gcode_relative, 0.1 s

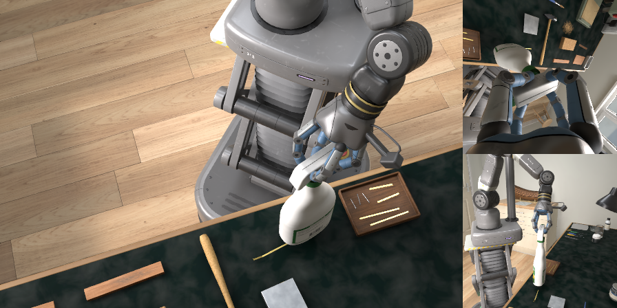R 346 197 292, 43 -25 -87, 21 -91 36, 31, tips 0 -21 122, 22 0 122, 0 23 122, -22 0 122. Camera 773 320 1155, -39 -25 -88, -46 89 -5

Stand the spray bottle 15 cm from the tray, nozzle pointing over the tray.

G91 G1 X-2.4 Y-1.7 Z-6.3 A0.2 B-0.1 C-4.5 S15.9
